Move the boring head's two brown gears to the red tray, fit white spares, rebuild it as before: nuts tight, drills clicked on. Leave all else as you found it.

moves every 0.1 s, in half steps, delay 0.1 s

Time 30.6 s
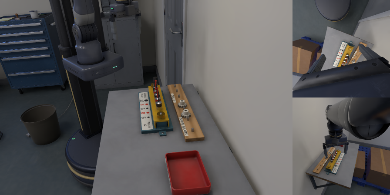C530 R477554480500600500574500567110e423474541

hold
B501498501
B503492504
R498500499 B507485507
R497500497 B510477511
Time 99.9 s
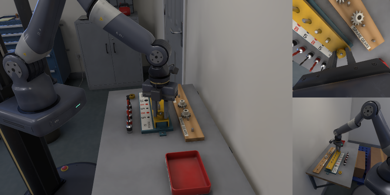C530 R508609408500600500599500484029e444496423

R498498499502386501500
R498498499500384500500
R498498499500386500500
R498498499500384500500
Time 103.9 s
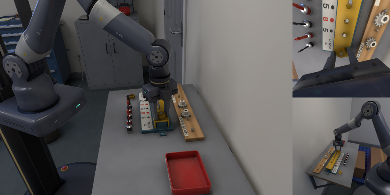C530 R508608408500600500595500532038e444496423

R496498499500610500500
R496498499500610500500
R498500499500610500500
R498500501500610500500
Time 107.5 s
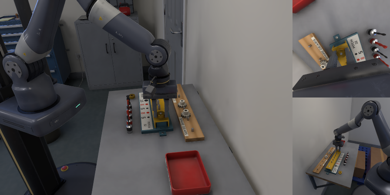C530 R507608408501600500401501485027e444496423

R498498499500392500500
R498498499500406500500
R498498499500432500511
R498498499500488500500
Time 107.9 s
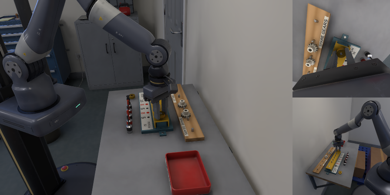C530 R507608408500600500436500423027e444496423

R498498499500542500500
R496498499500580500500
R496498499500602500500
R498498499500610500500
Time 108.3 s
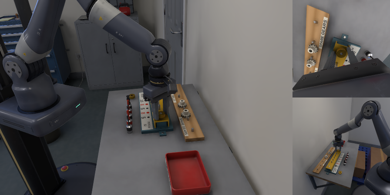C530 R507608408500600500413500451038e444496423

R498498499500610500500
R498498499500610500500
R498498501500612500500
R498500501500612500500
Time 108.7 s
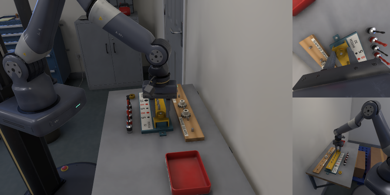C530 R507608408500600500405500531038e444496423

R498500499499612502500
R498498499499610502500
R498498499500610500500
R498498499498610499500
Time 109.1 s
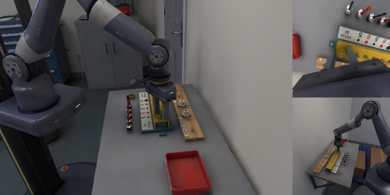C530 R507608408500600500459500591038e444496423

R498498499498612499500
R498498499500610500500
R498498499500610500500
R498500499500612500500
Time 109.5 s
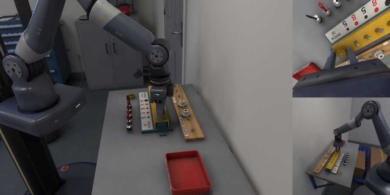C530 R507608408500600500540500592038e444496423

R498500499498612499500
R498498499498610499500
R498498501500610500500
R498498499500612500500
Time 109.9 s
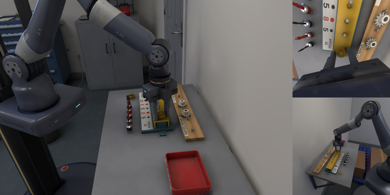C530 R508608408500600500595500532038e444496423

R498498499498610499500
R498498499498610499500
R498498499501612498500
R498498499501612498500
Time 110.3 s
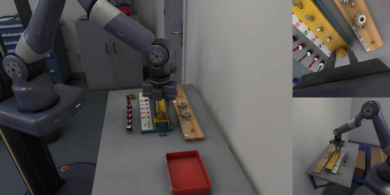C530 R508608408500600500588500452038e444496423

R496498499500608500500
R496500499500592500500
R498500499498570499500
R498498499500540500500
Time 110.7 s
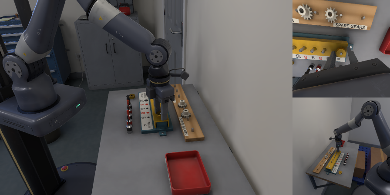C530 R507608408500600500532500405038e444496423

R498498501500514500500
hold
hold
R498498499500472500462
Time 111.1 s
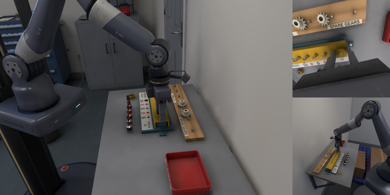C530 R507608408500600500521500402038e444496423

R498498499500440500500
R498498499500414500500
R498498499502398501500
R498498499502392501500
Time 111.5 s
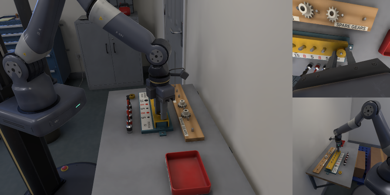C530 R507608408500600500564500423028e444496423

R498498499500390500500
R498498499500390500500
R498498499502388501500
R498498499502388501500
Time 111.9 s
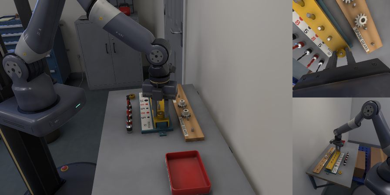C530 R507608408500600500600500495028e444496423

R498498499500390500500
R498498499500388500500
R498498499502390501500
R498498499502388501500
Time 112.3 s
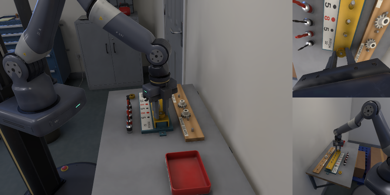C530 R508608408500600500571500571028e444496423

R498498499500388500500
R498498499501388498500
R498498499502388501500
R496498499502390501500
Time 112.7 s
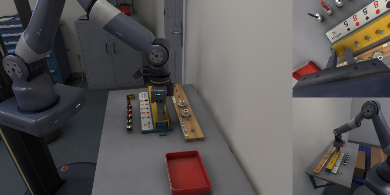C530 R508608408500600500495500600028e444496423

R496498499502390501500
R496498499502390501500
R498498499500390500500
R498498499502388501500
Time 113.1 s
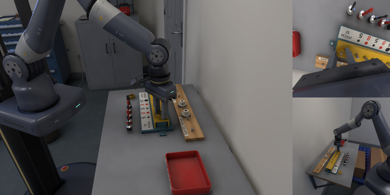C530 R508608408500600500423500564028e444496423

R498498499502388501500
R498498499500388500500
R498498499500388500500
R498498499500388500500
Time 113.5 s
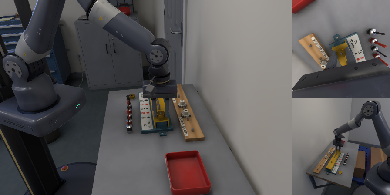C530 R507608408500600500401500486028e444496423

R498498499500390500500
R498498499500408500500
R498498499500436500510
R498498499500488500509
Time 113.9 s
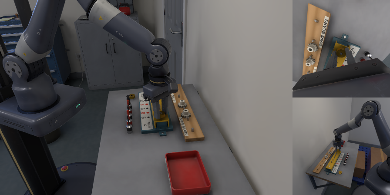C530 R507608408500600500436500423028e444496423

R498498499500542500500
R498500499500580500500
R498500499500602500500
R498498499500610500500
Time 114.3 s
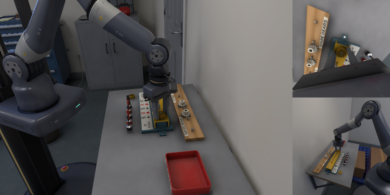C530 R508608408500600500413500450037e444496423

R496498499500612500500
R498498499498610499500
R498498499498610499500
R498498499500612500500
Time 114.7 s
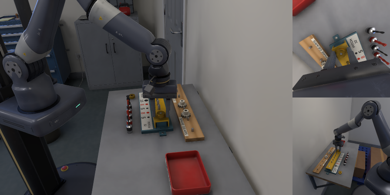C530 R508608408500600500405500531037e444496423

R498498499500610500500
R498500499500612500500
R498500501500610500500
R496498499500612500500
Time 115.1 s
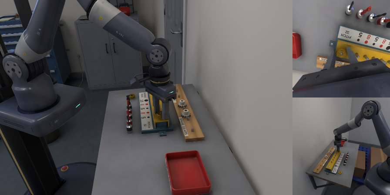C530 R508608408500600500459500591037e444496423

R498498499500612500500
R498498499500610500500
R498498499500612500500
R498498499498610499500
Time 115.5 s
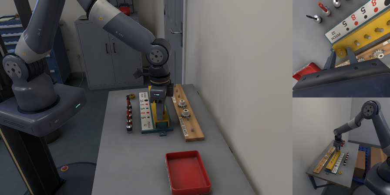C530 R507608408500600500540500592037e444496423

R498498499498610499500
R498498501500610500500
R498500499500610500500
R498500499500612500500
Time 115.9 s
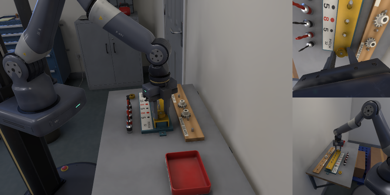C530 R507608408500600500595500533037e444496423

R498498499500612500500
R498498499500612500500
R498498499498612499500
R498498499498610499500
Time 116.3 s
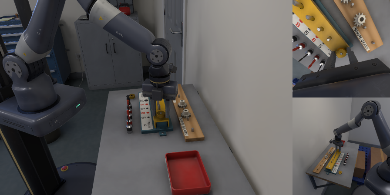C530 R507608408500600500588500452037e444496423

R498498499500610500500
R498498499500594500500
R498500499500572500500
R498498501498540499500
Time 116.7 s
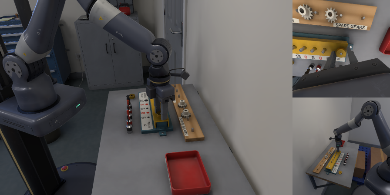C530 R508608408500600500532500405037e444496423

R498498499500514500500
R498498499
hold
R498498499500494500463
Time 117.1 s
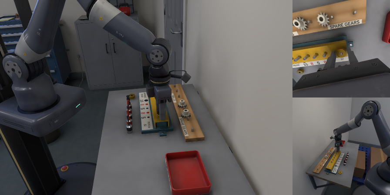C530 R508608408500600500521501402037e444496423

R498498499500472500500
R498500499501444498500
R498500499501418498500
R498500499500400500500
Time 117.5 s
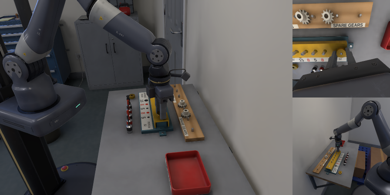C530 R508608408500600500548500412029e444496423

R498500499500390500500
R498500499500388500500
R498500499500386500500
R498500499502388501500
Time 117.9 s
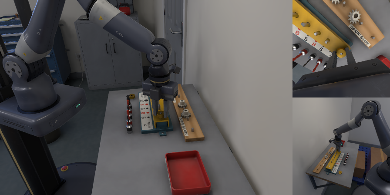C530 R507608408500600500597500474029e444496423

R498500499502388501500
R498500499502390501500
R498500499500388500500
R498500499500388500500
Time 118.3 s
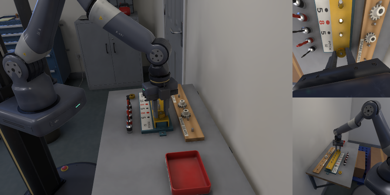C530 R507608408500600500584500555029e444496423

R498500499502390501500
R498500499502390501500
R498500499502390501500
R498498499502388501500
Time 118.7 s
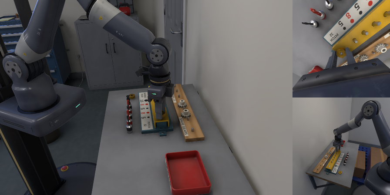C530 R507608408500600500515500599029e444496423

R498498499502390499500
R498498499502388499500
R498498499502390501500
R498498499502388501500
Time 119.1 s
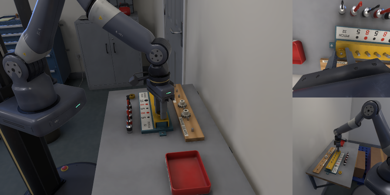C530 R507608408500600500437500578029e444496423

R498498499502388501500
R498498499502390501500
R498498499500392500500
R498498499500388500500
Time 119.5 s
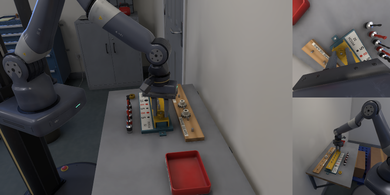C530 R507608408500600500400500507029e444496423

R498498499500388500500
R498498499500390500500
R498498499500408500500
R498498499500432500510
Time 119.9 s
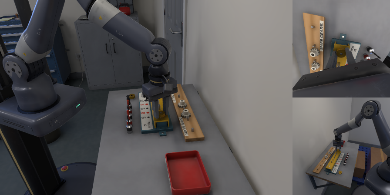C530 R508608408500600500427500432029e444496423

R498500499500488500509
R498500499500540500500
R496498499500580500500
R496498499500602500500
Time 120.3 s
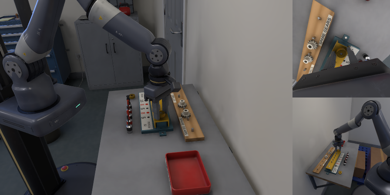C530 R508608408500600500425500434038e444496423

R498498501500612500500
R498498501500612500500
R498498499500612500500
R498498499500610500500
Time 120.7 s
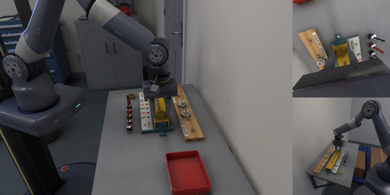C530 R507608408500600500401500511038e444496423

R498500499500612500500
R498500499500612500500
R498498499500610500500
R498498499500612500500
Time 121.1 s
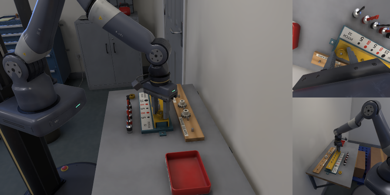C530 R507608408500600500441500581038e444496423

R498498499500610500500
R498498499499610502500
R498498499499610502500
R498500499498610499500
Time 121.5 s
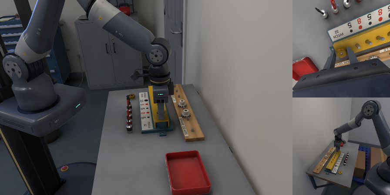C530 R507608408500600500520500598038e444496423

R498500499498612499500
R498498499500612500500
R498498499500612500500
R498498499498610499500
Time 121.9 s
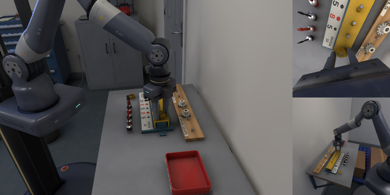C530 R507608408500600500586500551038e444496423

R498498501498612499500
R498498501501610498500
R498498499501610498500
R499498498500612500500
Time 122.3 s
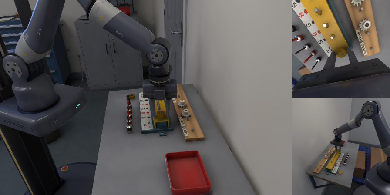C530 R507608408500600500596500471038e444496423

R498498499499612502500
R498500499498608499500
R498500499498592499500
R498498499500572500500
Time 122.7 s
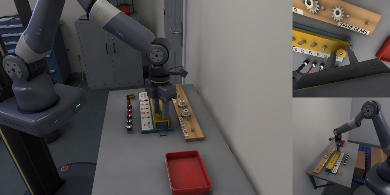C530 R508608408500600500545500411038e444496423

R498498499500540500500
R498498499500514500500
hold
hold
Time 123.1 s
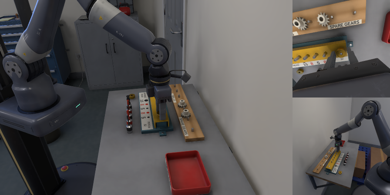C530 R508608408500600500520500402038e444496423

R498498499500470500462
R498498499500438500500
R498498501501412498500
R496498499501394498500
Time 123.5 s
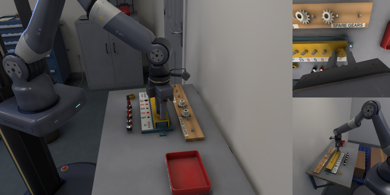C530 R508608408500600500549500413029e444496423

R496498499500386500500
R496498499500384500500
R496498499502382501500
R498496499502382501500
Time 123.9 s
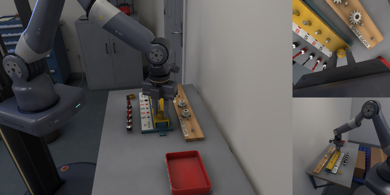C530 R508607408500600500598500480028e444496423

R498496499500384500500
R498496499500384500500
R498496499500384500500
R498496499500382500500
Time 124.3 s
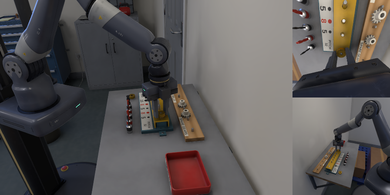C530 R507607408500600500579500562028e443496423

R498496499500384500500
R498496499500382500500
R498494499500384500500
R498494499502384501500
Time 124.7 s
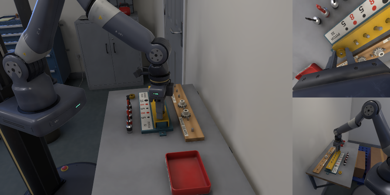C530 R507607408500600500503500600028e443495423

R498494499502384501500
R498494499500384500500
R498494499501384498500
R498494499502384501500
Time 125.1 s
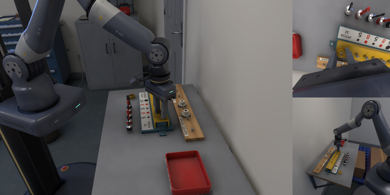C530 R507607408500600500425500566028e443495423

R498494499500386500500
R498494501500388500500
R498498501500404500500
R498498499502424501500
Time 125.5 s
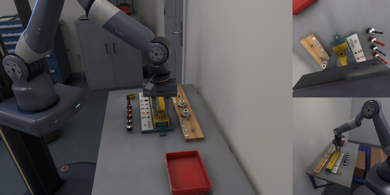C530 R507606408500600500401500489028e443495423

R498498499502458501500
R498498499501484498500
hold
hold
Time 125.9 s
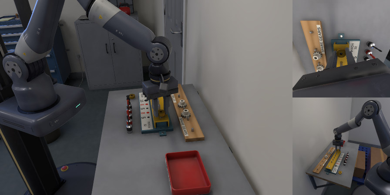C530 R508607408500600500407500462028e443495423

R496486499
R496472499
R497454497
R495448495499506502500
